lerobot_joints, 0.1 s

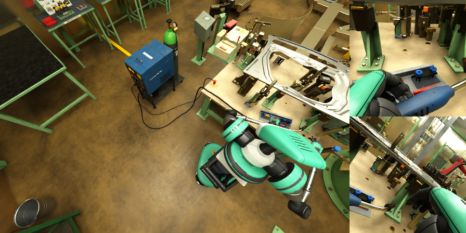R joints 2 51 9 135 36 -50 23, 524 -260 899, 48 10 -87, 85 18 49, 86, tips 15 -4 124, 21 97 125, 4 97 125, -12 98 121, -28 98 106. L joints 55 23 -65 104 3 -69 108, 577 -56 789, 31 -54 -78, -91 -42 -7, 28, tips 16 -27 124, 22 -72 125, 4 -69 127, -13 -65 122, -28 -66 109. Torso joints 173. Base. Camera -418 234 1976, 23 34 -91, 77 -64 -4
{"right_j1.pos": 1.9, "right_j2.pos": 51.1, "right_j3.pos": 9.3, "right_j4.pos": 134.8, "right_j5.pos": 35.6, "right_j6.pos": -50.1, "right_j7.pos": 23.0, "right_grip.pos": 90, "right_thumb_x.pos": 14.8, "right_thumb_y.pos": -3.9, "right_thumb_z.pos": 124.2, "right_index_x.pos": 20.8, "right_index_y.pos": 97.3, "right_index_z.pos": 125.1, "right_middle_x.pos": 4.2, "right_middle_y.pos": 97.1, "right_middle_z.pos": 125.4, "right_ring_x.pos": -12.1, "right_ring_y.pos": 97.9, "right_ring_z.pos": 121.4, "right_little_x.pos": -27.5, "right_little_y.pos": 97.7, "right_little_z.pos": 105.6, "left_j1.pos": 54.7, "left_j2.pos": 22.7, "left_j3.pos": -65.2, "left_j4.pos": 103.5, "left_j5.pos": 3.3, "left_j6.pos": -68.6, "left_j7.pos": 108.3, "left_grip.pos": 29, "left_thumb_x.pos": 15.7, "left_thumb_y.pos": -27.4, "left_thumb_z.pos": 124.0, "left_index_x.pos": 21.7, "left_index_y.pos": -71.9, "left_index_z.pos": 124.9, "left_middle_x.pos": 4.1, "left_middle_y.pos": -68.7, "left_middle_z.pos": 126.7, "left_ring_x.pos": -12.8, "left_ring_y.pos": -65.3, "left_ring_z.pos": 121.9, "left_little_x.pos": -27.9, "left_little_y.pos": -65.5, "left_little_z.pos": 109.1, "t1.pos": 173.4, "forward.pos": 0.0, "left.pos": 0.0, "turn_left.pos": 0.0}

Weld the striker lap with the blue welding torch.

{"right_j1.pos": 1.7, "right_j2.pos": 51.0, "right_j3.pos": 9.3, "right_j4.pos": 134.9, "right_j5.pos": 35.5, "right_j6.pos": -50.1, "right_j7.pos": 23.0, "right_grip.pos": 90, "right_thumb_x.pos": 14.8, "right_thumb_y.pos": -3.9, "right_thumb_z.pos": 124.2, "right_index_x.pos": 20.8, "right_index_y.pos": 97.3, "right_index_z.pos": 125.1, "right_middle_x.pos": 4.2, "right_middle_y.pos": 97.1, "right_middle_z.pos": 125.4, "right_ring_x.pos": -12.1, "right_ring_y.pos": 97.9, "right_ring_z.pos": 121.4, "right_little_x.pos": -27.5, "right_little_y.pos": 97.7, "right_little_z.pos": 105.6, "left_j1.pos": 55.6, "left_j2.pos": 23.1, "left_j3.pos": -60.5, "left_j4.pos": 105.7, "left_j5.pos": 13.6, "left_j6.pos": -74.4, "left_j7.pos": 107.9, "left_grip.pos": 14, "left_thumb_x.pos": 18.6, "left_thumb_y.pos": -59.7, "left_thumb_z.pos": 111.1, "left_index_x.pos": 20.9, "left_index_y.pos": -54.9, "left_index_z.pos": 120.3, "left_middle_x.pos": 4.8, "left_middle_y.pos": -53.8, "left_middle_z.pos": 120.9, "left_ring_x.pos": -12.2, "left_ring_y.pos": -61.0, "left_ring_z.pos": 120.4, "left_little_x.pos": -27.8, "left_little_y.pos": -65.4, "left_little_z.pos": 109.1, "t1.pos": 173.7, "forward.pos": 0.0, "left.pos": 0.0, "turn_left.pos": 0.0}
